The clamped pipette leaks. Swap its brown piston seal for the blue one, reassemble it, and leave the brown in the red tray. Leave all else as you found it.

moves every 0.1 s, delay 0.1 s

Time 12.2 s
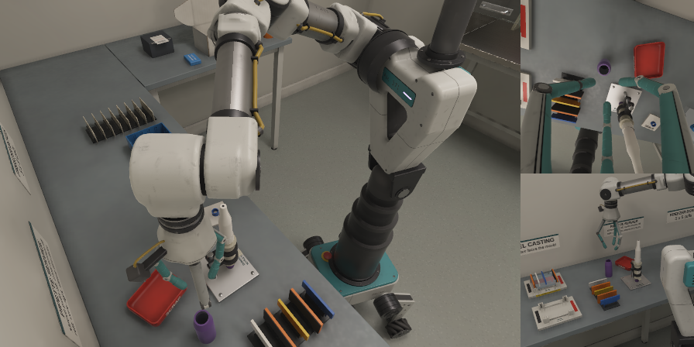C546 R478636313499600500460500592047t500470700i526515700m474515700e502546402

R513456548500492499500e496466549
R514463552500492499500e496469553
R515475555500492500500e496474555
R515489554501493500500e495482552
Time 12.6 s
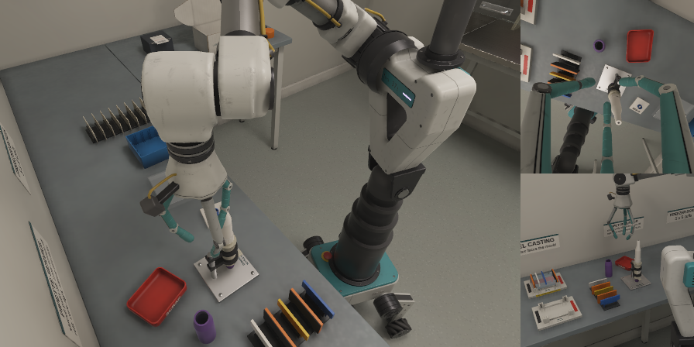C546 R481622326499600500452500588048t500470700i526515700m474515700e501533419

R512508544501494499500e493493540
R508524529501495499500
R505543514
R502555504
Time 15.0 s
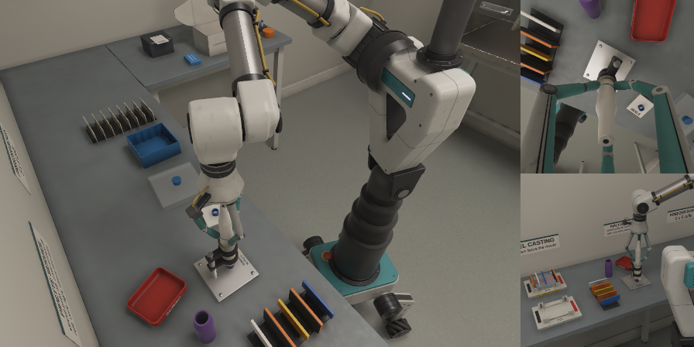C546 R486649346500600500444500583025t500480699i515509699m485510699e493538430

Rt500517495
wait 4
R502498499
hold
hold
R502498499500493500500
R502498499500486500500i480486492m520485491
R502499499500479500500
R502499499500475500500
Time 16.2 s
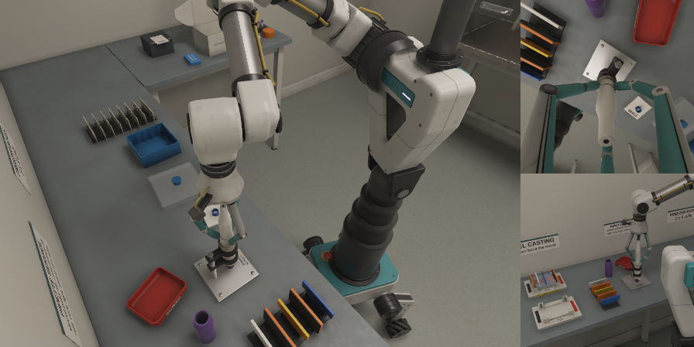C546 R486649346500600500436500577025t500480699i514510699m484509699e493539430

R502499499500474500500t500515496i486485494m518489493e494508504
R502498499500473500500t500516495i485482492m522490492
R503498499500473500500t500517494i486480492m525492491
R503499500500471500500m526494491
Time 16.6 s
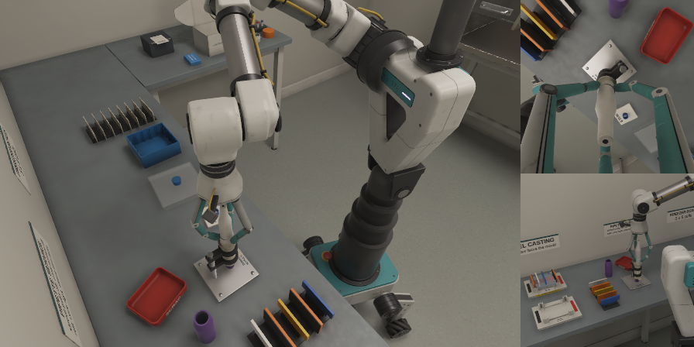C546 R486649346500600500416500554025t500480699i512512699m481505699e491542432

R502499500500467500500i487478492m527495491
R502498500501463501500t500516495i488476492m527496491
R502498500501466500500m528497491e494510503
R502498500500473500500
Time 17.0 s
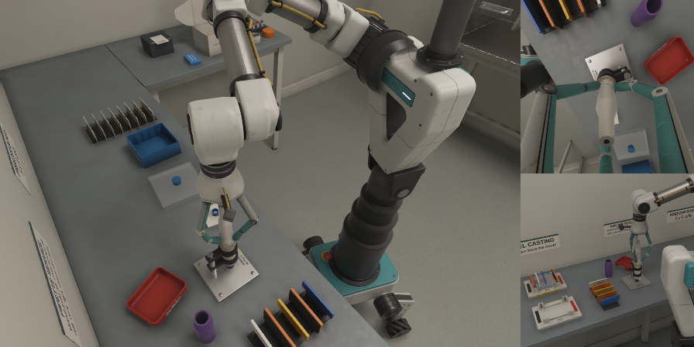C546 R486649346499600500402499518024t500481698i516510699m484508699e488546433

R501499498500478500500i480482490m521491491
R501499497500480500500i477484490m518489492
R502499497500480500500
R502499497500478500500i476484490m518489492
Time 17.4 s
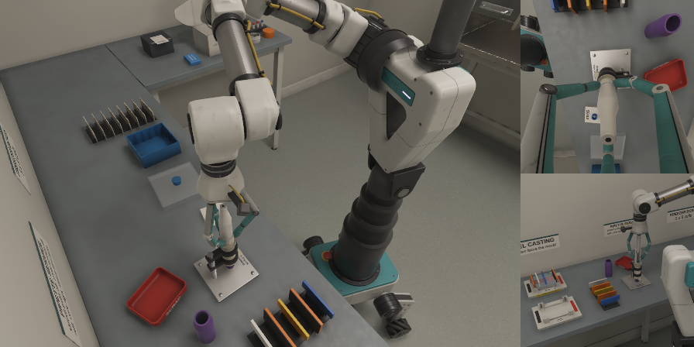C546 R486648346500600500400500490025t500481698i519508699m487510699e487548434

R502499498500463500500e495510503
R502499498500445500500
R502498498500432500500
R502499499501427500500e491520505
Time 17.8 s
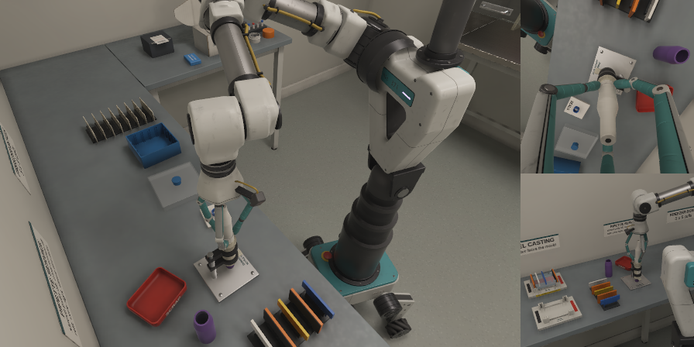C546 R486648346499600500416499445025t500481698i518509699m486509699e485551435

R502499499501426500500
R503499499501425500500e493518503
R502499499501425500500
R502499500501425500500e494517502
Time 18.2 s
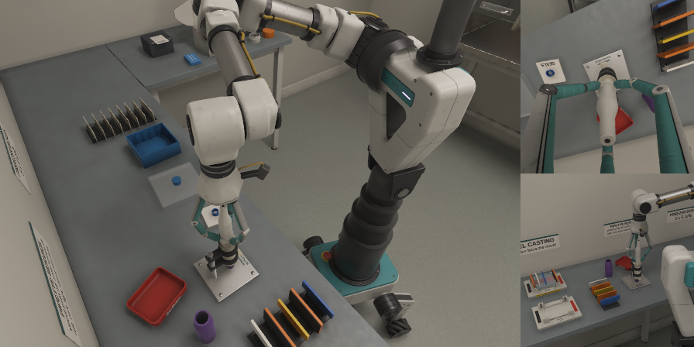C546 R486648346500600500489500401024t500481698i517509699m486509699e482558436

R502499500501425500500
R502499500500425500500e495514504
R502499501500425500500
R502499501500429501500t500512497i483487493m516492494
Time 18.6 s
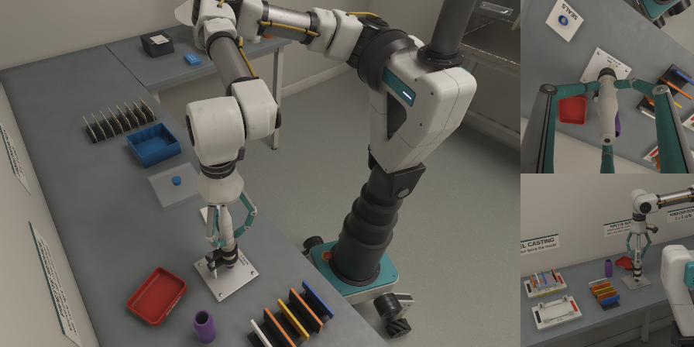C546 R486648346500600500570500429024t500481698i517509699m486509699e480564437

R501499501501451501500t500504499i494496498m505497498
R501499501t500499500i501500500m499500500
Rt500499500i502500500m500501500
R501499500500504500500t500498500i503499500m500501500
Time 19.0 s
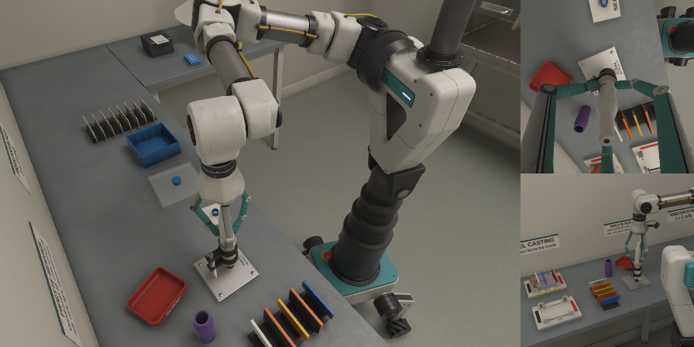C546 R486648346500600500597500475028t500480699i518511699m483509699e479568437

R501498500500524500500t500498500i502501500m500501500e502492500
R501497500500547500500t500495500i505503500m496504500
R501495499500565500500i504503500m494504500
R502496499500572500500t500497501
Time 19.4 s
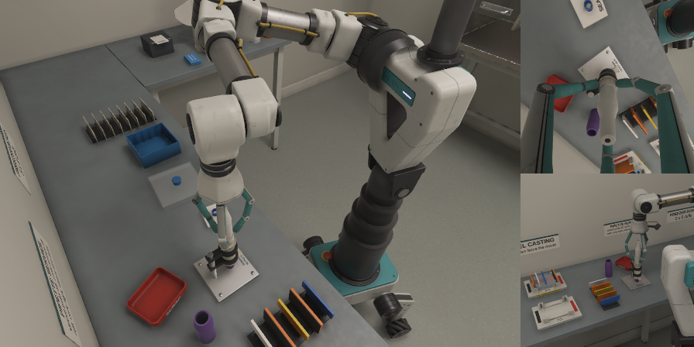C546 R486648346499600500584500445036t500476699i522512699m480512699e480565437

R501496499499574500500t500498501i501501500e505484498
R501495499500574500500e507479498
R502495499500575500500m500499500
R502494499500575500500
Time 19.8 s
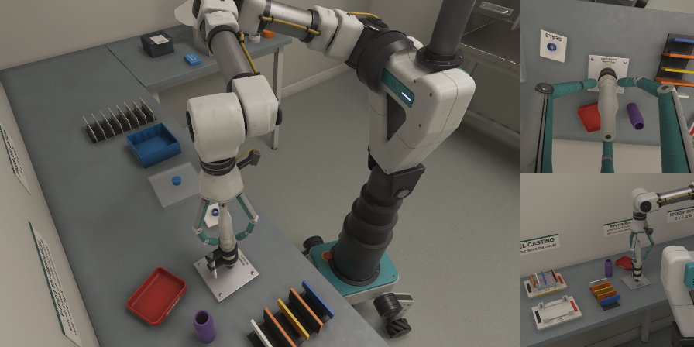C546 R486647346500600500522500402042t500473700i524513699m476514699e481560437

R502496499500575500500e507483497
R501496500499574500500e508481498
R500495499499574500500e510478497
R501495500499574500500e511477497
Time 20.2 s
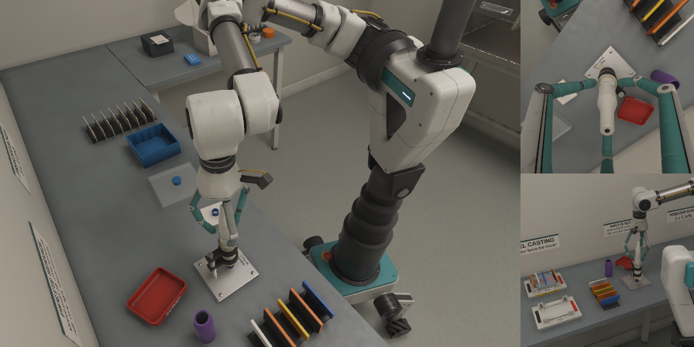C546 R486646346500600500438500421042t500473700i524513700m476514699e484553436

R501495499500575500500
R502496499500575500500
R502496499500575500500e514477493
R501495500500575500500t500503500i497499500m502499500e517474492
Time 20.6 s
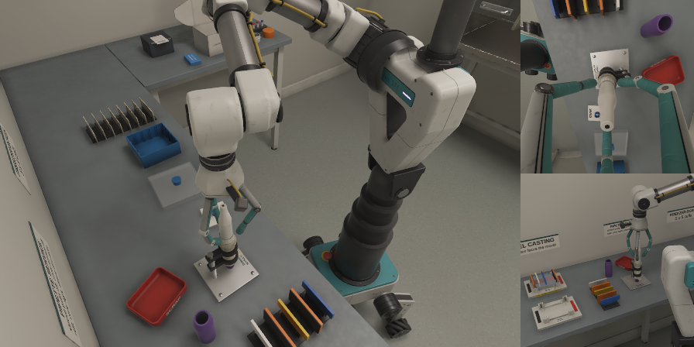C546 R486644346500600500400500510042t500473700i524513700m476514699e488545434

R501495500500575500500t500505500i495498500m504498500e519473491
R501495499500571500500t500505500m504498500e519475492
R501496499500550501500t500505500i496498500m504498500e513484493
R501498499500523501500t500505500i496497500m504498500e505494497
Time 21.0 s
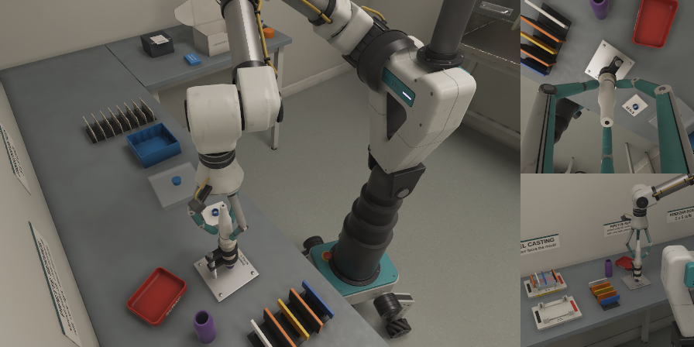C546 R486643346500600500443500582032t500478700i519511699m480512699e495536431

R502499500500484500500t500505500i496497500m504498500
R501500500500453500500t500505500i496497500m504498500e485519507
R501499500500434500500t500500499i499500500m504498500
R501499500500427500500t500504498i495497498m504498498e482525509
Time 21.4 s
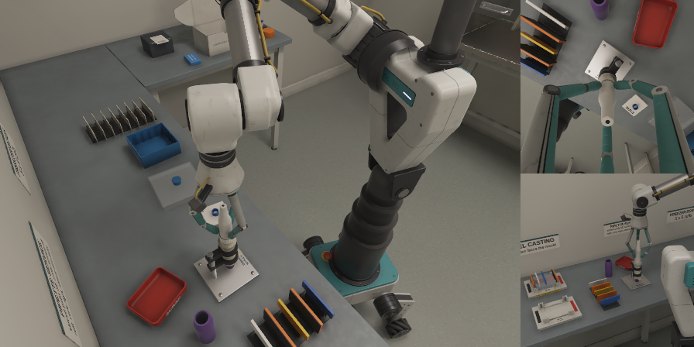C546 R486643346500600500428500569025t500482700i516510700m483509700e494536431

R501499500501426500500t500512496i488492495m513494495
R501499499501425500500t500515496i484488493m516493494
R501499499501425501500t500514496i485488494e486525506
R501499500500425500500
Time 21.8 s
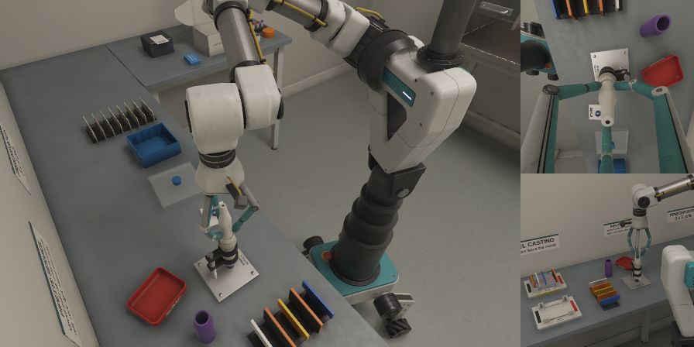C546 R486643346500600500401500488022t500484699i514511699m485508699e488545434

R501499500500425500500i486487494e489522504
R501499499500425500500t500514495i484486493m517492494
R501499499500425500500t500512496i486487494m515494495e491520504
R501499499500425500500
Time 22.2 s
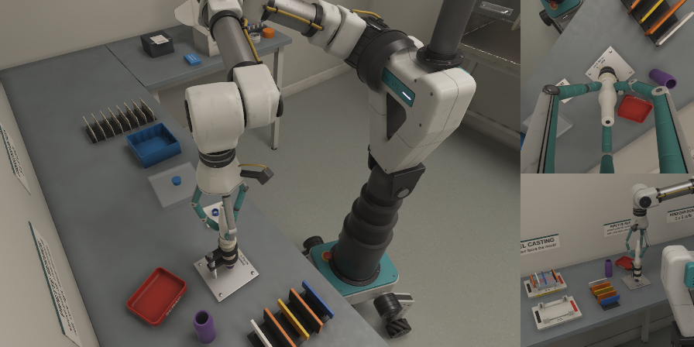C546 R486642346500600500447500415021t500484699i514510699m485508699e484553436

R501499499501425500500i487487494e493519501
R501499499501425501500
R502499499501425501500e495515500
R502499499500425501500
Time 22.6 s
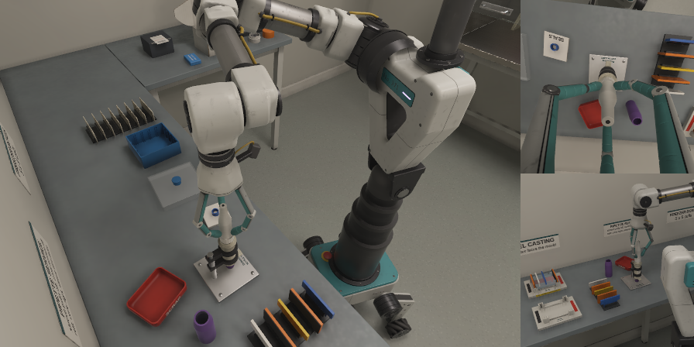C546 R486642346500600500533500405022t500484699i515510699m485509699e482559437

R502498499500425500500
R502498500500425500500t500513496i485486493m516493494e495517502
R501498500501425500500
R501497500501425501500t500512496i487486494m514494495e497512500
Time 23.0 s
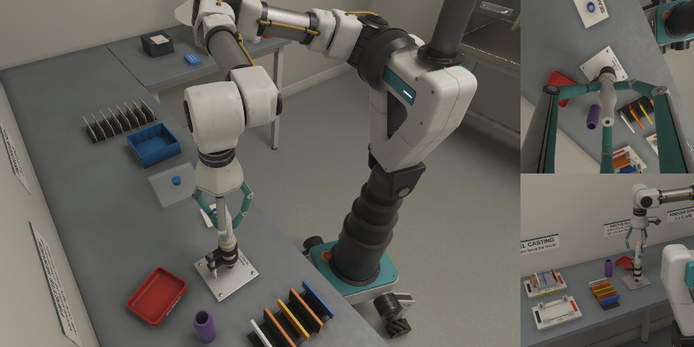C546 R486642346500600499594500466021t500483699i515510699m485508699e480565438

R501497500501425501500m515494495
R502497500500425500500t500514496i485485493m517492494e497512501
R501497500500425500500t500516495i482483492m519491493
R501497500500425500500t500518494i480483491m521490492e498511499
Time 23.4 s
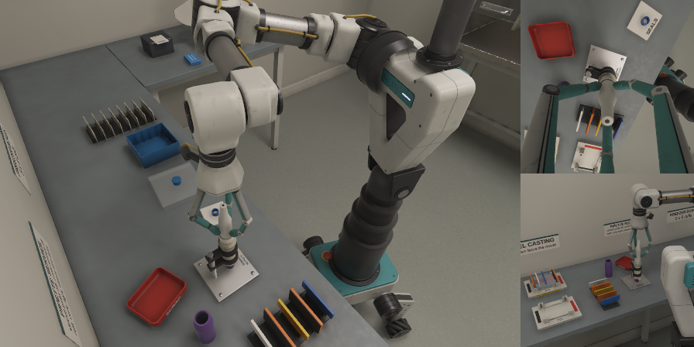C546 R486642346500600500585500552021t500483699i515509699m485508699e479569437

R501497500500425501500
R501497500500429501500
R501497500500450500500
R501497500501474500500
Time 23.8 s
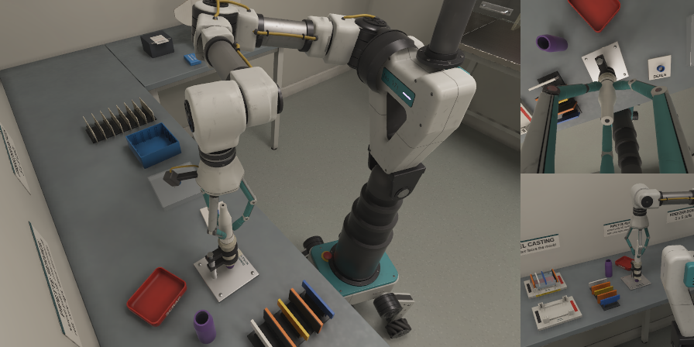C546 R486642346500600500516501599021t500483699i515509699m486508699e478574438

hold
hold
hold
R501499500500500500500
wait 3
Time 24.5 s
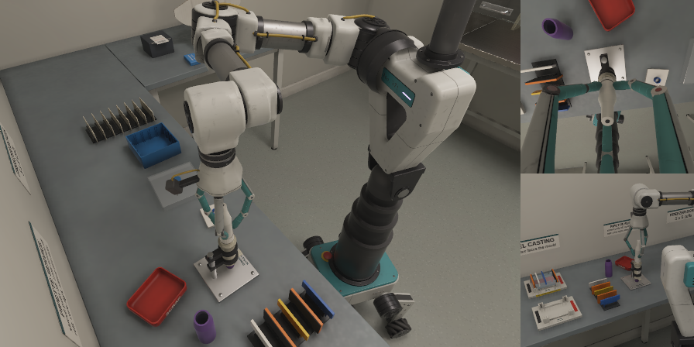C546 R486642346500600500502500600021t500483699i515509699m486508699e478575437

Ri481482491
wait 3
Rt500517494i481484491m519490492
R501498499t500508498i491492497m509495497
R501497499500501500500t500499500i500500501m500500501
R501497499500502500500i501500500m499501500
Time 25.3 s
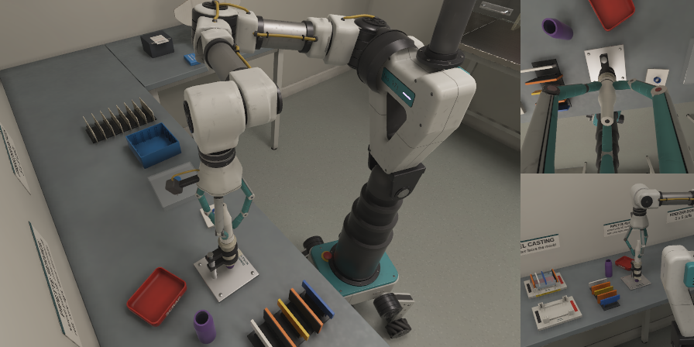C546 R486642346500600500502500600021t500483699i515508699m485508699e478575437

R501498500500506500500t500499500i501500500
R501498500500524501500t500499500i502500499m499501499
R501499499500546501500t500497499i503501499m498501499
R501499499500563500500t500496500i503502500m497502500e501492502
